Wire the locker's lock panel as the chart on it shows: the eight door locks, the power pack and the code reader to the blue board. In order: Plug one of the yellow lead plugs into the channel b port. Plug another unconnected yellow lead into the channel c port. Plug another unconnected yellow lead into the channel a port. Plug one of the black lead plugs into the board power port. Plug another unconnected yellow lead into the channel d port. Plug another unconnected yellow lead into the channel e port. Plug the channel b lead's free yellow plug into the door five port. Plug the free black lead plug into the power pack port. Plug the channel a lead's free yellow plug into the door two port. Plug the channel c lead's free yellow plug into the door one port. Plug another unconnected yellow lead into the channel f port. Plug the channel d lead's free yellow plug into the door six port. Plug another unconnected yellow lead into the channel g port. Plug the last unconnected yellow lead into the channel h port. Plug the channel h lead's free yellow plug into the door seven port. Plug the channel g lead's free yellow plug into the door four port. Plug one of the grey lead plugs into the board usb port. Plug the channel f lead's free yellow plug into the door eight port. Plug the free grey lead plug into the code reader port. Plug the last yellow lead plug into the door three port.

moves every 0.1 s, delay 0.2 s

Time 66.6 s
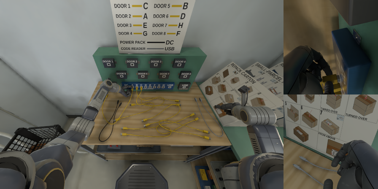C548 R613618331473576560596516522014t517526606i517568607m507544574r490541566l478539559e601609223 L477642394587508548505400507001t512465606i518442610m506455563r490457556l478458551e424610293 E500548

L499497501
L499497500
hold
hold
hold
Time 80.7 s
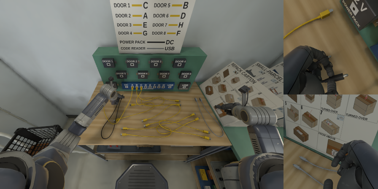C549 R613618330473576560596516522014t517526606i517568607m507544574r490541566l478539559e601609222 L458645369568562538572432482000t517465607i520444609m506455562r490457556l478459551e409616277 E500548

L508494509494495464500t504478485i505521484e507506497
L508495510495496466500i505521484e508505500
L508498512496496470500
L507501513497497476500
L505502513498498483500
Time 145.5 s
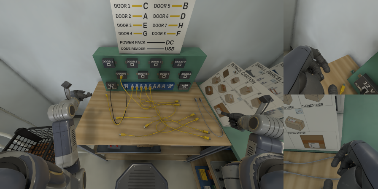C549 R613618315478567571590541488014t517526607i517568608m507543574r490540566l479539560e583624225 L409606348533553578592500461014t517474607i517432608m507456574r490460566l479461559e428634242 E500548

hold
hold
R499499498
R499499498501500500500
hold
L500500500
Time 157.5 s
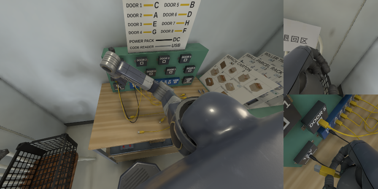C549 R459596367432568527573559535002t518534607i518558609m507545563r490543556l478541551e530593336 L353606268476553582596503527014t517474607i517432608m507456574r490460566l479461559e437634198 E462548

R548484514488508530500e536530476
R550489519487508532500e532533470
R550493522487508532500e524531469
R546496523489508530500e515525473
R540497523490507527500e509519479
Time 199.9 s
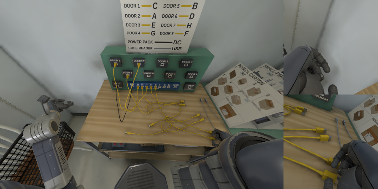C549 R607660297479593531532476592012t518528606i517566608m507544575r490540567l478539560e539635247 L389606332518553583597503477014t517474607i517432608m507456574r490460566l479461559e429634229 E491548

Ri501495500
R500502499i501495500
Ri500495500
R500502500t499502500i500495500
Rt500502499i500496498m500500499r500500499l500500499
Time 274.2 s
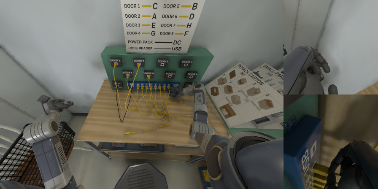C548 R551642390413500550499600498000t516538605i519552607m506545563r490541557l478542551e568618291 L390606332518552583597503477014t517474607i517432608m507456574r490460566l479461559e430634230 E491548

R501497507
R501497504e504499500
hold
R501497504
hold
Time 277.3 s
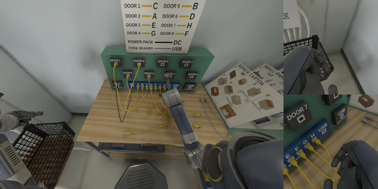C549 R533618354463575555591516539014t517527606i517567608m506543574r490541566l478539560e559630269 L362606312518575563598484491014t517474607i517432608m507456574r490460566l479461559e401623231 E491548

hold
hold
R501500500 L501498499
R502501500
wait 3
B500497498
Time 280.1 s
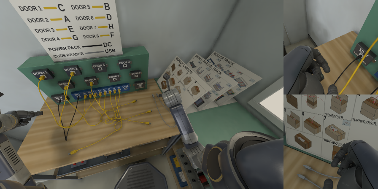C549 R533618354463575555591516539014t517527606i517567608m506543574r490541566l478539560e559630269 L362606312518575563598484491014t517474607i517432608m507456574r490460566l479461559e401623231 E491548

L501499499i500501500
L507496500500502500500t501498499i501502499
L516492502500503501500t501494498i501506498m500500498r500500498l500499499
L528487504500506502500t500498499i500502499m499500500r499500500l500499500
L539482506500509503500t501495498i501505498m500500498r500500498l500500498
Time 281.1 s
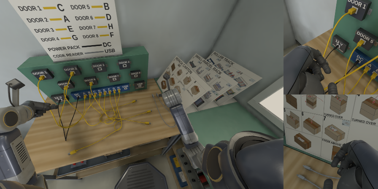C549 R533618354463575555591516539014t517527606i517567608m506543574r490541566l478539560e559630269 L392595318526577558595491469011t517471606i518435607m506456574r490460566l479461560e397620238 E491548

L556516522500515504500e513507511
L555520523500516504500e514508509
L554522524500515504500e514507509
L552525525500514504500e514506509
L551528526500513504500e513506509
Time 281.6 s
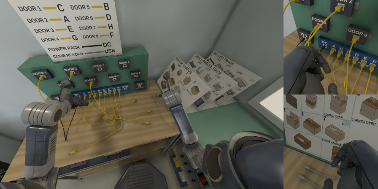C549 R533618354463575555591516539014t517527606i517567608m506543574r490541566l478539560e559630269 L423605330535580548582498443011t517472606i518435607m506456574r490460566l479461560e403623245 E491548

L549531526500512504500e511504510
L547532527501512504500e509502512
L547533527501512503500e508500516
L547533527500511503500e508498520
L546533528500511503500e508495524
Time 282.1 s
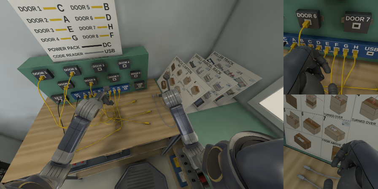C549 R533618354463575555591516539014t517527606i517567608m506543574r490541566l478539560e559630269 L451622345539583539566504425011t517472606i518435607m506456574r490460566l479461560e408624252 E491548

L545533528500511503500e509493526
L542534527500511503500e510492526
L537533526501510503500e511492525
L527531523501507502500e511494520
L516526518501504501500e509495514
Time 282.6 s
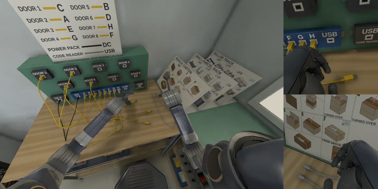C549 R533618354463575555591516539014t517527606i517567608m506543574r490541566l478539560e559630269 L475641359541586529548507413011t517472606i518435607m506456574r490460566l479461560e414620266 E491548

L506519513501502500500
L499512508
L497506503
hold
hold
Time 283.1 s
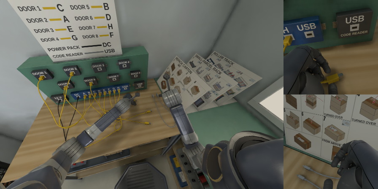C549 R533618354463575555591516539014t517527606i517567608m506543574r490541566l478539560e559630269 L480651366541587528544508411011t517472606i518435607m506456574r490460566l479461560e417619270 E491548

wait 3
L499499500
hold
L499499499
hold
hold
L499502502499500500500
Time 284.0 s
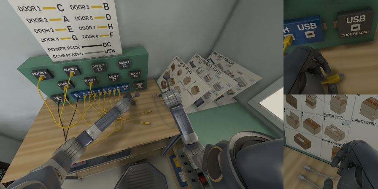C549 R533618354463575555591516539014t517527606i517567608m506543574r490541566l478539560e559630269 L479651366541587528544508411011t517472606i518435607m506456574r490460566l479461560e416619270 E491548

L497506506498500500500
L496510510497500500500
L496514510496500500500
L497515507
L499515503499500500500
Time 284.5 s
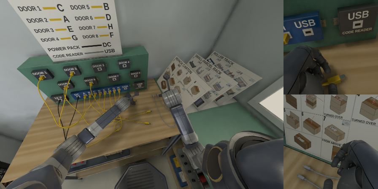C549 R533618354463575555591516539014t517527606i517567608m506543574r490541566l478539560e559630269 L478656370541588524544504410011t517472606i518435607m506456574r490460566l479461560e417617273 E491548

L499511500
L499506499t500496500i500504500
L500504499t500495500i500505500
L500502499
Li500505500
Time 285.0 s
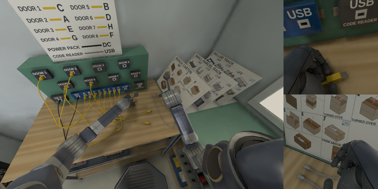C549 R533618354463575555591516539014t517527606i517567608m506543574r490541566l478539560e559630269 L478662371541588523544503410007t517469606i518437608m506456574r490460566l479461560e419618273 E491548

Li500505500
Lt500498500i501505500
Lt501498499i501503498
Lt501490494i502510493m500500497r500500498l500500498
Lt502482489i503516488r500500497
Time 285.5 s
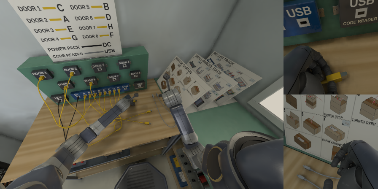C549 R533618354463575555591516539014t517527606i517567608m506543574r490541566l478539560e559630269 L478662371541588523544503410002t518467606i519442608m507456574r490460566l479461560e419618273 E491548

Lt502480488i504518487m500500497l501500497
L500498499t502478487i504520487m500500497r500500497
L500494499m500500497r500500497l501499498
L499489499t503479487m500500497l501500498
L498483499499498497500i504520485m500500497r500500497l500500498e495495504
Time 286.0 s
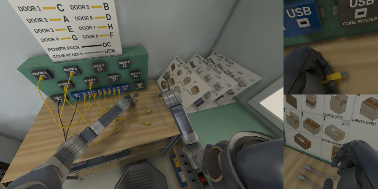C549 R533618354463575555591516539014t517527606i517567608m506543574r490541566l478539560e559630269 L478661371541588523544503410001t517466606i519442608m507456570r490460562l479460556e419618273 E491548

L496477499497496494500
L491473499495492489500m500500497r500499497l500500498
L488470499493489484500
L485472498490486478500m500500497r500499498l500499498
L482474498488483474500e494499498
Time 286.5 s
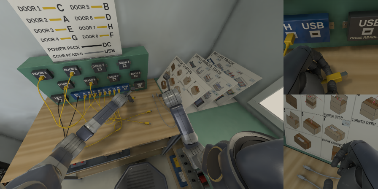C549 R533618354463575555591516539014t517527606i517567608m506543574r490541566l478539560e559630269 L474646371555580522555485418001t518466606i519442608m507456565r490459558l479460553e416616274 E491548

L481475498487481472500e494499497
L480475498487481472500m500499499r500499499l500499499
L481476497487482472500
L482476497487481472500
L483476497487481472500r499499499
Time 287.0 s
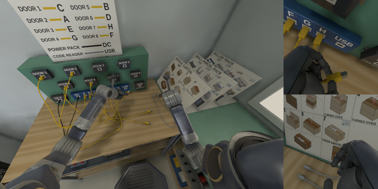C549 R533618354463575555591516539014t517527606i517567608m506543574r490541566l478539560e559630269 L465632370581549531558435450002t518466606i519442608m507455563r490458556l478458551e414617271 E491548

L483476497487481472500
L483476497487482472500e498501497
L484476497488482472500e498501497
L484478499489483474500
L486482501489484477500
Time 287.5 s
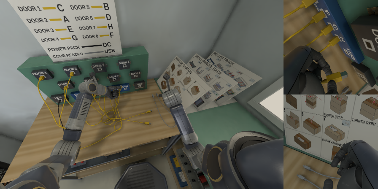C549 R533618354463575555591516539014t517527606i517567608m506543574r490541566l478539560e559630269 L455617370583514555525404487002t518466606i519442608m507455563r490457556l478458551e414618269 E491548

L489489504491488482500
L491494507495492487500
L494498508498495493500t503478486i505522485
L497501507499498497500
L499501504
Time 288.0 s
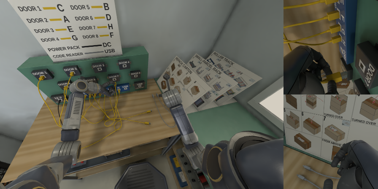C549 R533618354463575555591516539014t517527606i517567608m506543574r490541566l478539560e559630269 L450613374574501567501400500002t518466607i519442608m507455563r490457556l478458551e415618269 E491548

hold
Lt503477485i505522484
hold
hold
hold
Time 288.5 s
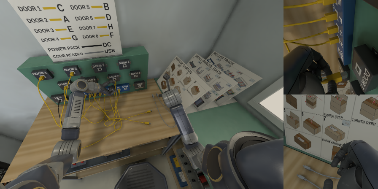C549 R533618354463575555591516539014t517527606i517567608m506543574r490541566l478539560e559630269 L450613375574500567500400501002t518466607i519443609m507455563r490457556l478458551e415618270 E491548

hold
L501500499
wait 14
L499499501499500502500
L497499505497500503500
L496499509497501503500
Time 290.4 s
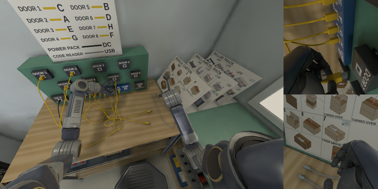C549 R533618354463575555591516539014t517527606i517567608m506543574r490541566l478539560e559630269 L450614375574501567500400501002t518466607i519443609m507455563r490457556l478458551e414618270 E491548

L496499512498501502500
L497499511
L498498509
L498498506
L498499504
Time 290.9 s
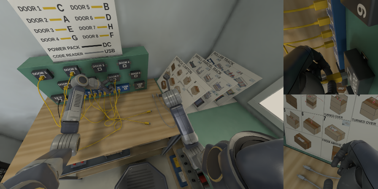C549 R533618354463575555591516539014t517527606i517567608m506543574r490541566l478539560e559630268 L448614381574506566504400505002t518466607i519443609m507455563r490457556l478458551e413612276 E491548

L498499503500499500500
hold
hold
hold
L499498502
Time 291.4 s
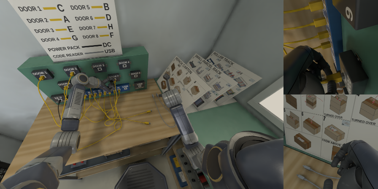C549 R533618354463575555591516539014t517527606i517567608m506543574r490541566l478539560e559630269 L447614383574506567504400505002t517466607i518443609m507455563r490457556l478458551e413612277 E491548

L499497503
L498497505
L497497507
L497497508
L497497508
L497497508
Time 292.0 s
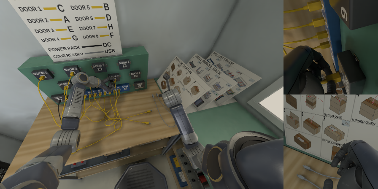C549 R533618354463575555591516539014t517527606i517567608m506543574r490541566l478539560e559630269 L447613385574507567504400506001t515465606i518442610m507455563r490457556l478458551e413610280 E491548

L498497506
hold
hold
L499498503
L499498501
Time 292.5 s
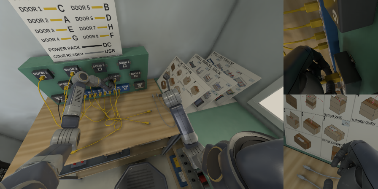C548 R533618354463575555591516539014t517527606i517567608m506543574r490541566l478539560e559630270 L447613386574507566504400506001t515465606i518442610m507455563r490457556l478458551e413609281 E491548

hold
Lt506478486i505523482
hold
hold
L500499500t505483490i504518487
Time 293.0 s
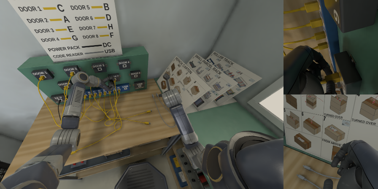C549 R533618354463575555591516539014t517527606i517567608m506543574r490541566l478539560e559630269 L447613385574507567504400506001t516465606i519442610m507455563r490457556l478458551e413610280 E491548

L500499498t501494497i501507496
Lt500501500i500499500
Lt500502500i500498500
Lt500504500i500496500
Lt500505500i500496500
Lt500508501i499490498m500501505r500500503l501502502
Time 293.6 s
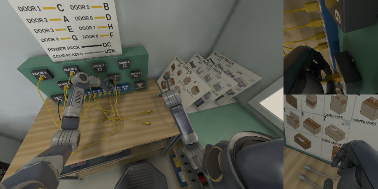C549 R533618354463575555591516539014t517527606i517567608m506543574r490541566l478539560e559630269 L447613385574506567504400505004t516467606i518440610m507455563r490457556l478458551e413610279 E491548

Lt501505500i499493498m500501506r500501504l501503503
Lm500500506r500502507l501502505
Lm500500506r500501504
L499499496i500501500m500501505r500500504l500500503
L497498491r500500502
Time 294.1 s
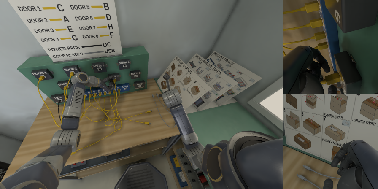C549 R533618354463575555591516539014t517527606i517567608m506543574r490541566l478539560e559630268 L447613385574506567504400505016t516474606i517432608m507456569r490459561l479461555e413610279 E491548

L496498483501501501500m500500502r500500502l500500502e493506490
L495497474502503503500t501499500i500501500r500501503l501500502
L498494465505506507500t501498499i500502499r500501502
L503492457508510512500t501492498i501507497m500500498r500500499l501499499
L513493454511514518500t500498499i500503499m499500500r501500500l500500501
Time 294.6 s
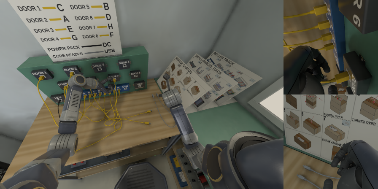C549 R533618354463575555591516539014t517527606i517567608m506543574r490541566l478539560e559630269 L445612376576508565508400502014t517474606i517433608m507456574r490460565l479461559e411615271 E491548

L524496456514518523500t500493498i501506498m500500498r500500498l500500499
L533503462516522526500t500502502i499497502m500500502r500500501l500500501
L541509467518524528500e504509485
L547515473519524529500t500504502m500500502e505508488
L550519477519524529500
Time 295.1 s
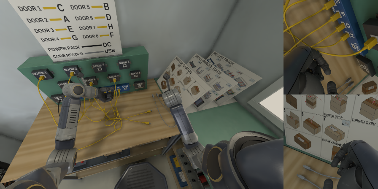C549 R533618354463575555591516539014t517527606i517567608m506543574r490541566l478539560e559630269 L457612352586527542542414470007t517469605i518437607m506456573r490460565l479461559e412623260 E491548

L551523482518523528500
L551526486517522527500
L551529489517522526500e507500505
L550533492517521525500e506498509
L547535495516519524500e509497513
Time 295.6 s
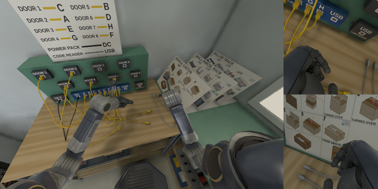C549 R533618354463575555591516539014t517527606i517567608m506543574r490541566l478539560e559630269 L484626341576562520552461424011t517472607i517434608m506456575r490459566l479461559e417625258 E491548

L543535497514517521500e511496516
L534533500511514517500e510496515
L523530503508510512500e509497511
L513524505505505507500e506498507
L504516505
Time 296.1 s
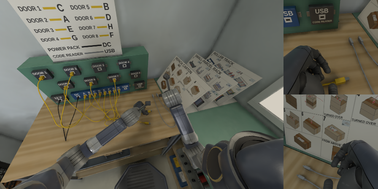C549 R533618354463575555591516539014t517527606i517567608m506543574r490541566l478539560e559630269 L506646340552583518530501405011t517472607i517434608m506456575r490459566l479461559e422624266 E491548

L499508504501500500500
L499503501
hold
hold
hold
